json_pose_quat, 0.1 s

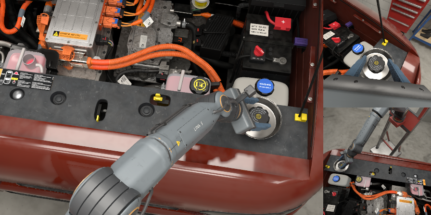R 908 113 73, 65 -20 -73, -30 -95 0, 81. Camera 405 -62 1201, 22 31 -93, 81 -59 -1
{"arm": {"position": [0.908, 0.113, 0.073], "rotation": [0.055, 0.919, -0.141, 0.364], "gripper": 0.081}}

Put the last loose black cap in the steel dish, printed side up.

{"arm": {"position": [0.890, 0.120, 0.118], "rotation": [0.057, 0.918, -0.144, 0.364], "gripper": 0.117}}
